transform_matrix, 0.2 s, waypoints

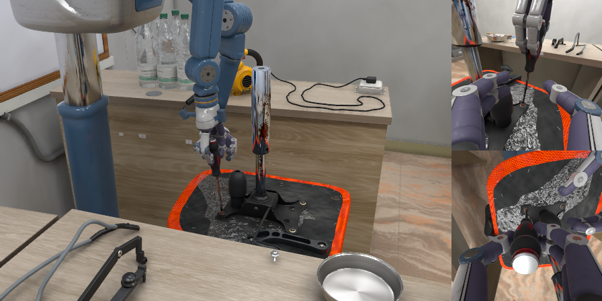R 418 -157 831, 8 6 -99, 2 100 6, 25, tips 0 -24 145, 12 18 146, -12 18 146. L 392 -70 791, 40 -90 -13, -91 -41 0, 50, tips 0 34 145, 12 -33 147, -12 -33 147. Camera 831 -1193 1364, -31 85 -42, 94 34 -2
right matrix: -0.996 0.020 0.082 0.418 0.025 0.998 0.057 -0.157 -0.081 0.059 -0.995 0.831; gripper: 0.025; thumb: 0.000 -0.024 0.145; index: 0.012 0.018 0.146; middle: -0.012 0.018 0.146
left matrix: 0.053 -0.913 0.404 0.392 -0.123 -0.407 -0.905 -0.070 0.991 -0.002 -0.134 0.791; gripper: 0.050; thumb: 0.000 0.034 0.145; index: 0.012 -0.033 0.147; middle: -0.012 -0.033 0.147

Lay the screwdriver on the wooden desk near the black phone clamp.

right matrix: -0.915 0.395 0.080 0.418 0.400 0.915 0.061 -0.157 -0.049 0.088 -0.995 0.831; gripper: 0.010; thumb: 0.000 0.000 0.135; index: 0.012 0.000 0.139; middle: -0.012 -0.001 0.138
left matrix: 0.053 -0.913 0.404 0.391 -0.123 -0.407 -0.905 -0.070 0.991 -0.001 -0.134 0.791
